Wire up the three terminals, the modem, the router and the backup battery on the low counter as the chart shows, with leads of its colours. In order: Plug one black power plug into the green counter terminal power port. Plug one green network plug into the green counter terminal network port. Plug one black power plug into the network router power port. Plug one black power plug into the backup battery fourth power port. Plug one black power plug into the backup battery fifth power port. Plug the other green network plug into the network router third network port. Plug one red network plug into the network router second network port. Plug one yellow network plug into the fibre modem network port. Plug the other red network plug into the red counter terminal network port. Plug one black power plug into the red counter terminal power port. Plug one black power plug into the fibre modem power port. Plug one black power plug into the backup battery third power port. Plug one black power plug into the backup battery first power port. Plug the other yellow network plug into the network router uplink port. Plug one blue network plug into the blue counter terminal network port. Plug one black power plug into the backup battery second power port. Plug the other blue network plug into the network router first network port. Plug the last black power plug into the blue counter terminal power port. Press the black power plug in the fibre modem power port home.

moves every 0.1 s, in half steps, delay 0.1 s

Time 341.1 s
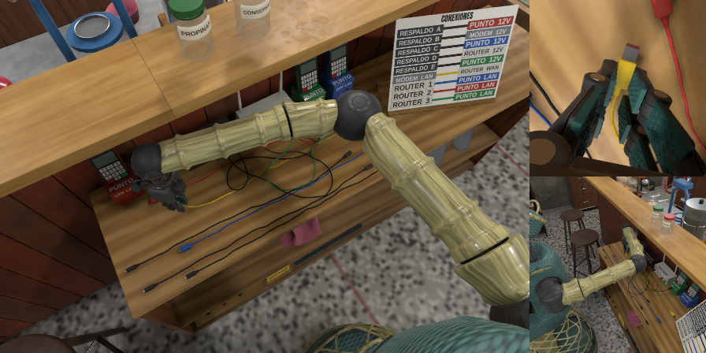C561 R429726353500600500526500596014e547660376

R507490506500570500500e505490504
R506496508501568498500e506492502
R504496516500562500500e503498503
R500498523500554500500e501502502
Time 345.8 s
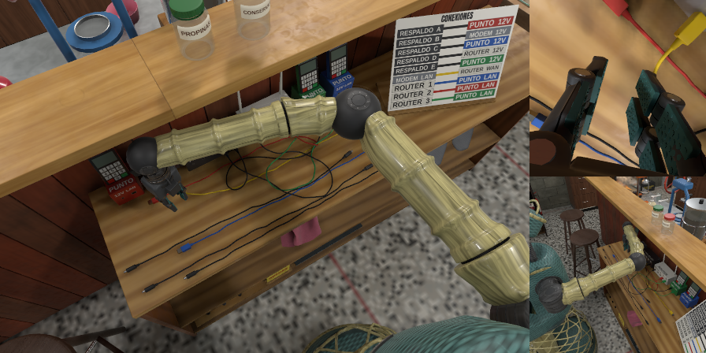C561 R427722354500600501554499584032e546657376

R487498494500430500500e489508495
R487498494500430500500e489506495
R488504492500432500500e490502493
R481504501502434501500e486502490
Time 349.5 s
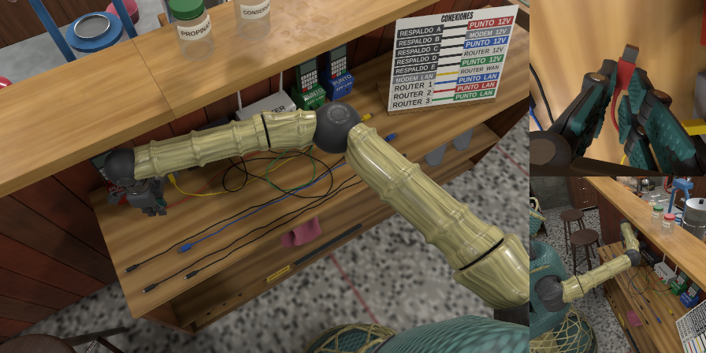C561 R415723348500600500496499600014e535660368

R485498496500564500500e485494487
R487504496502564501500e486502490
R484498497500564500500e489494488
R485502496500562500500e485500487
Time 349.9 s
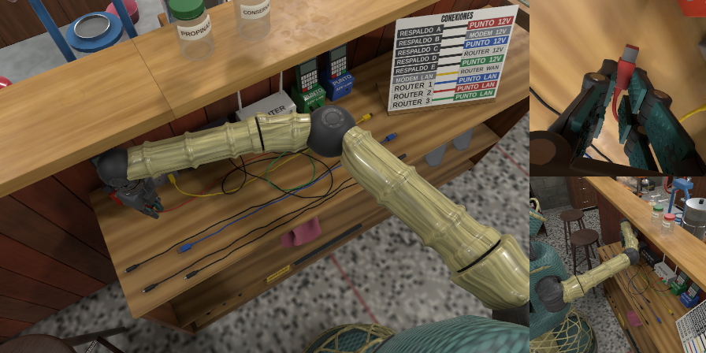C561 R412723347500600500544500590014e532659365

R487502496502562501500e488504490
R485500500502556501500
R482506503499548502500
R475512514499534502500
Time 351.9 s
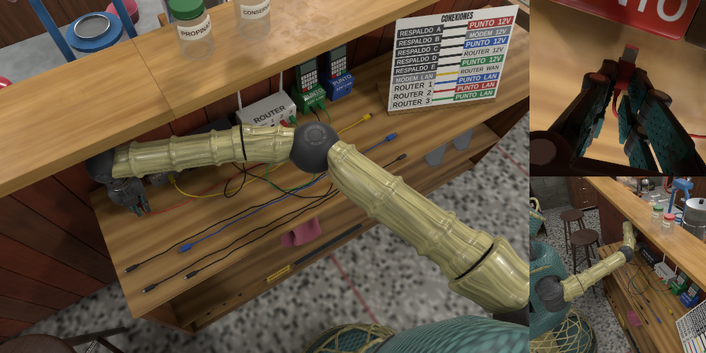C561 R402727352500600500586500550014e522662357

R485500514
R489498518
R492500514
R491500516
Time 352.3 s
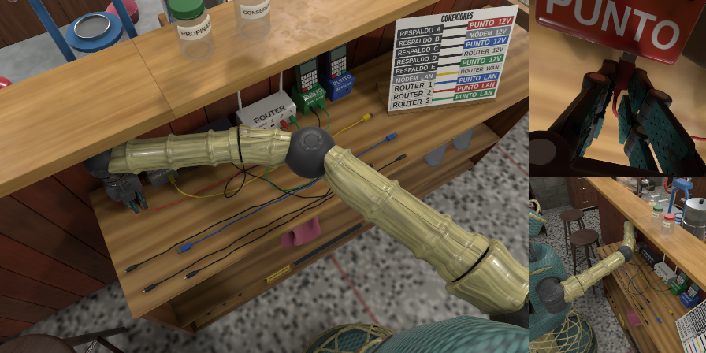C561 R399727355499600498586501550014e520664354

R491500518
R491500516
R491500516
hold
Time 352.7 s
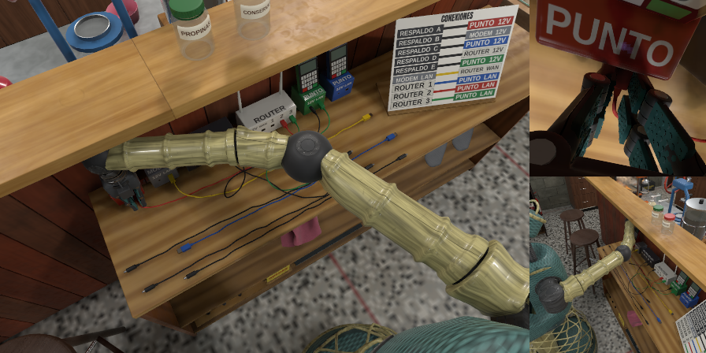C561 R398727357500600498586501550014e518664352

hold
R499500502
R502500499
hold
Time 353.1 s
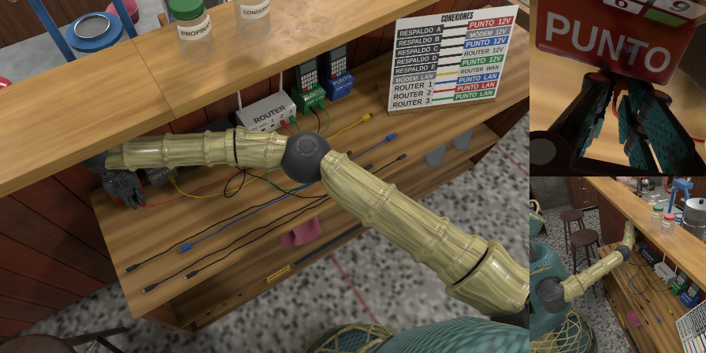C561 R398727357500600498586501550014e518664352

R502498499
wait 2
R502498499500500500510
R501498498500500500509
hold
R501496498
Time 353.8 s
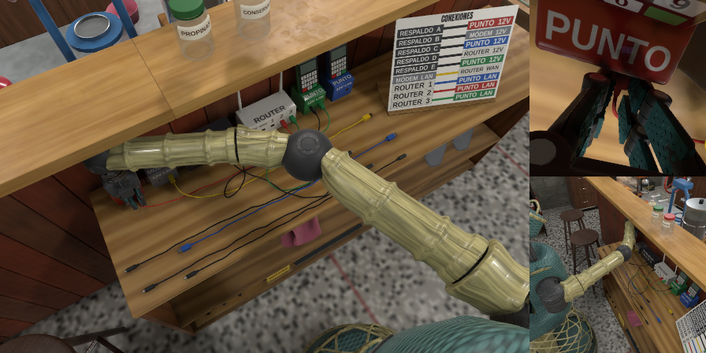C561 R398727357499600499586502551014e519664353

R504484495
R508470486500498500500
R518474461501492498500e516486515
R525486434501484498519e521492521
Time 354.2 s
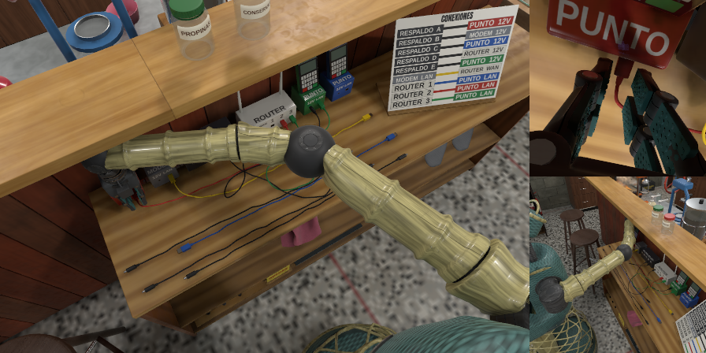C561 R399723355499600499586501552023e520662354

R529496415502470499500e519492520
R529500408502458499500e514496515
R517502420500448500500e503500505
R505506441498440499500e493504494
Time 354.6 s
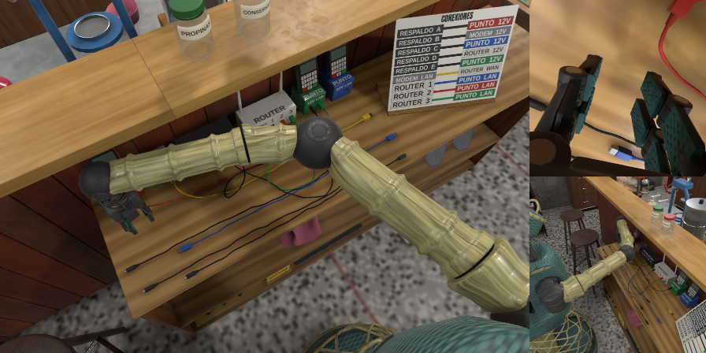C561 R405722337500600501570500572042e524660358

R496504455498436499500e487502488
R496504457498436499500e485506487
R493500458498436499500e489506488
R495504459500436500500e487508488
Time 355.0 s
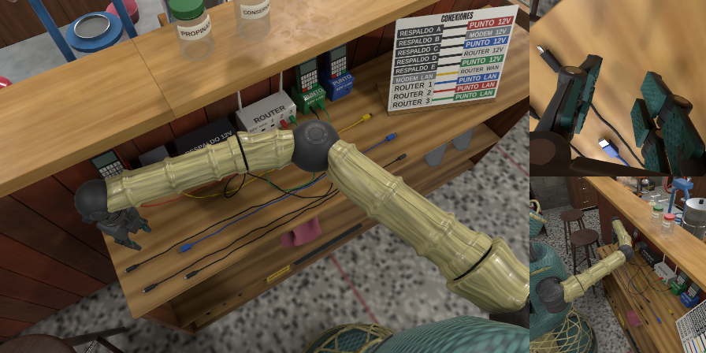C561 R405723327500600500528500596042e522660356

R495506461500438500500e486502485
R497504462500440500500e489504488
R496500463500444500500e491502489
R497502468500452500500e489500488
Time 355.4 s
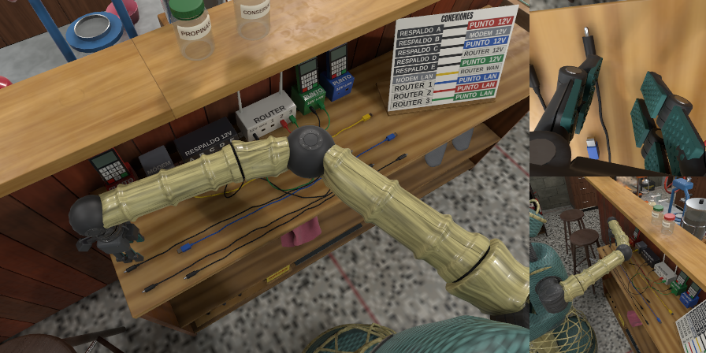C561 R404724318500600500481500598042e519662353

R497506474500460500500e492508491
R497500480500468500500e492502491
R498500485500478500500e495504494
R499500489500486500500
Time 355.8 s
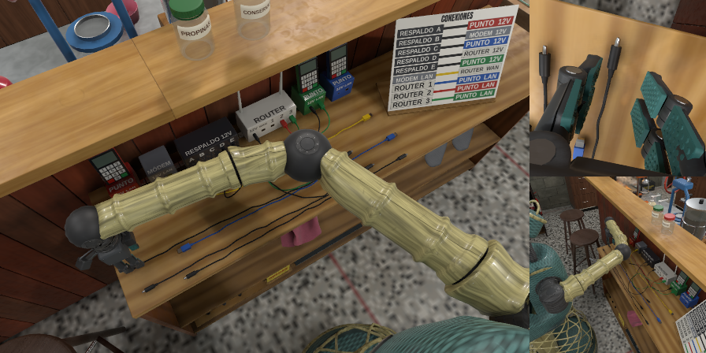C561 R403725313500600500454500589042e518662351

R499500496500492500500
hold
hold
hold
R503512497500500500478
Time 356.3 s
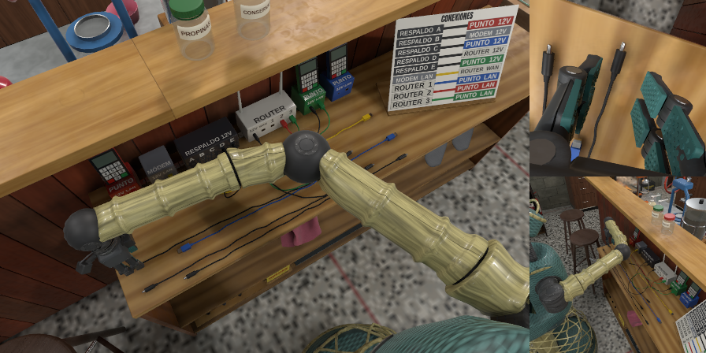C561 R403725312500600500450500586042e517662351

R504524495
R503534497500502500500
R501534496
R501528496e498520499
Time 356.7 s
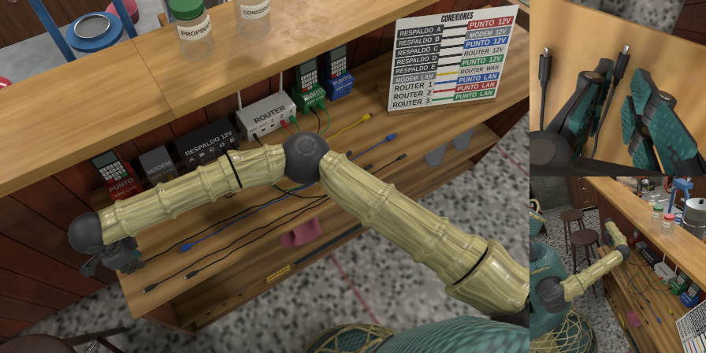C561 R403730311500600500450500587020e517664351

R501520498
hold
hold
R500500500500500500480
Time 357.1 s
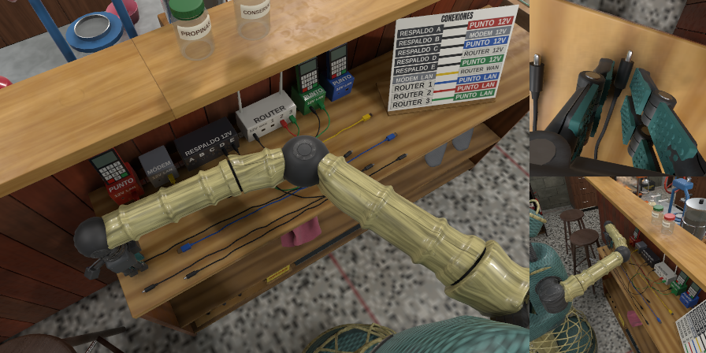C561 R404734311500600500450500587020e517667351

hold
hold
hold
hold
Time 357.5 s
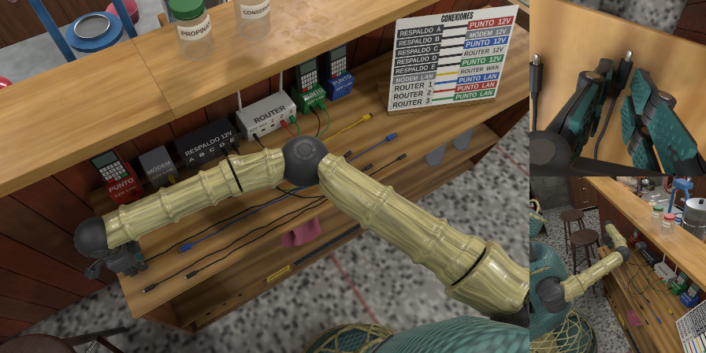C561 R404734311500600500450500587020e517667351

hold
hold
hold
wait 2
R500482500500502500500
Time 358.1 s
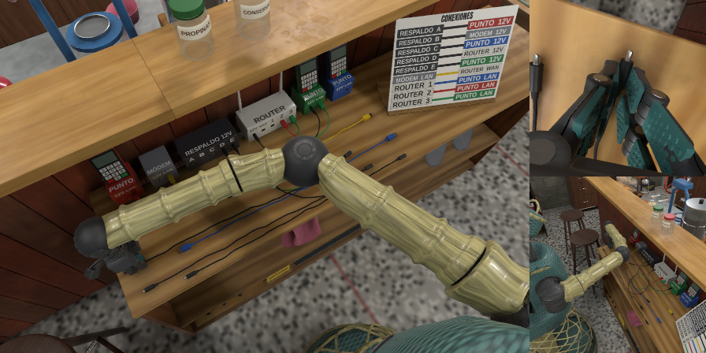C561 R404734311500600500450500587011e517667351

R501466502500506500500
R500464513500522500500e501482502
R498474522500540500500e503492505
R495484530498554499500e505498506
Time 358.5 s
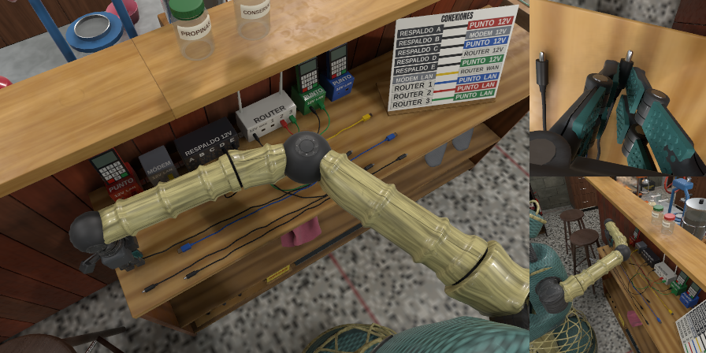C561 R404728313500600500461499592011e517664351

R494490534500562500500e501492502
R496496534500566500500e503496505
R496490536500566500500e505496506
R496490536502564501500e503490503
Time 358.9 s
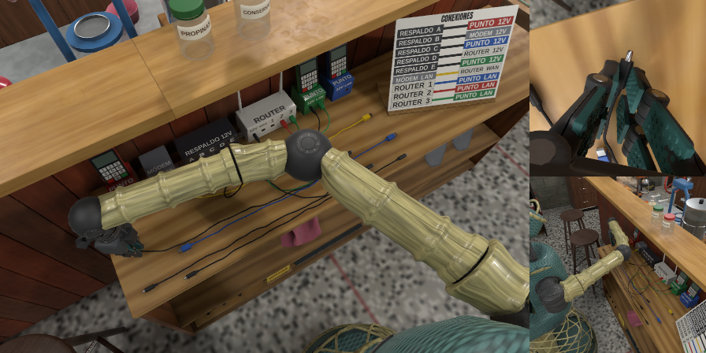C561 R402726320500600500508500600011e518663352

R496496534502564501500e501494502
R496490536500566500500e501492502
R496490534500566500500e503496503
R496494534502564501500e501498502
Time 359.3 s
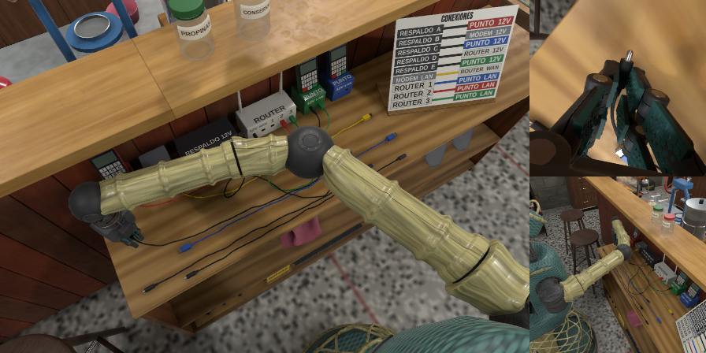C561 R401725328500600500555500583011e519661353

R493494540502558501500e498494499
R486504548500546500500e497506495
R479508558500534500500e487508486
R477514556502520501500e486512483
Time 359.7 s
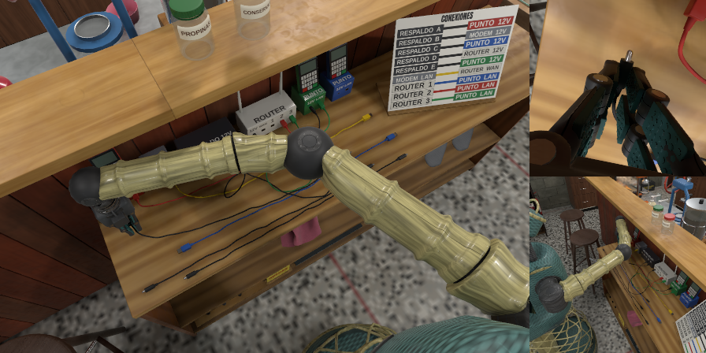C561 R399724338500600500583500555011e519662353

R480514546
R484508535
R489508524
R495504511
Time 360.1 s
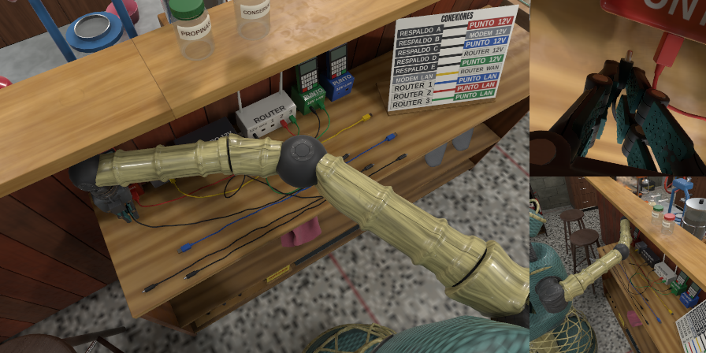C561 R395727347500600500587500550011e515664349

hold
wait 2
R500500500
hold
R495500503
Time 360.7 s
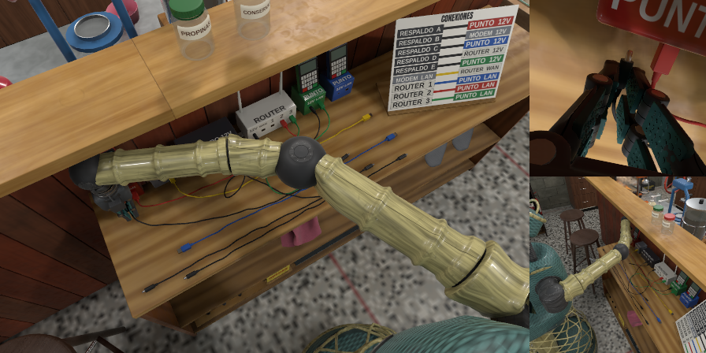C561 R394727348500600501586500550011e515664348

R490500507
R486500511
R488500513
R490500514
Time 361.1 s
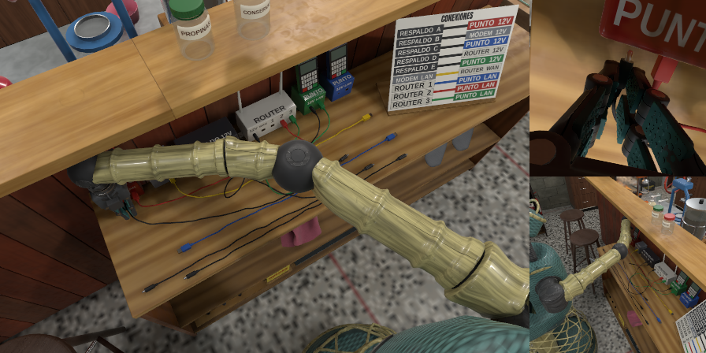C561 R392727350500600500586500551011e513664345

R492500514
R491500516
R491500518
R491500516
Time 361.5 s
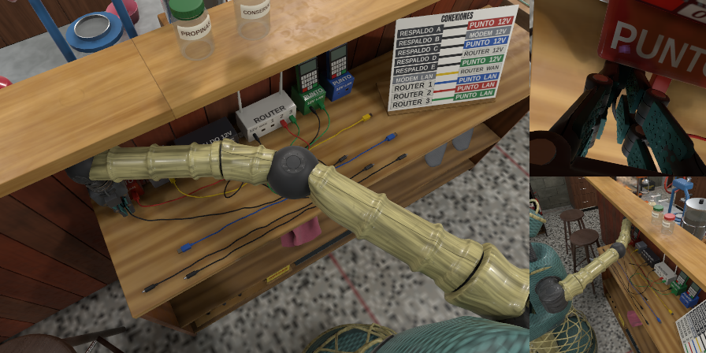C561 R391727352501600500586499550011e510665342

hold
R495500509
hold
hold
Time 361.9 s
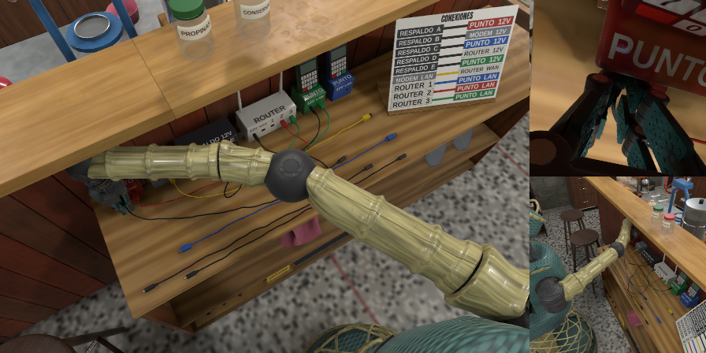C561 R390727353501600500586499550011e509665340

R499500504
R502500499
R503500497
hold
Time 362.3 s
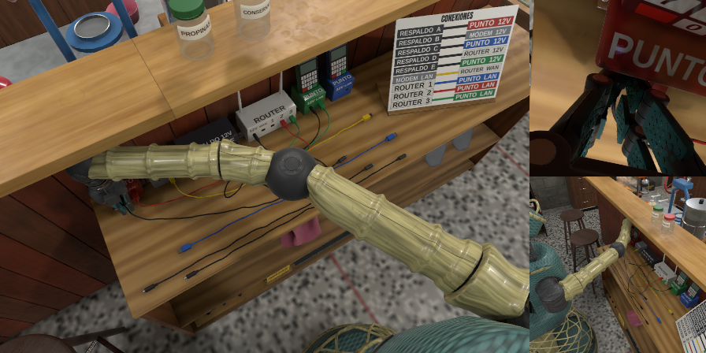C561 R390727353500600500586500551011e510664342

hold
R501500498498500499510
hold
R500500500
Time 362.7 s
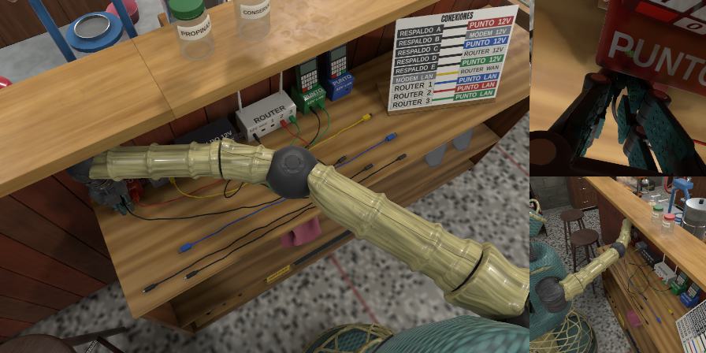C561 R390727353500600500586500551020e510664342

R500496500
R504484495e506500508
R508472488500498500500e513492514
R521476464500492500500
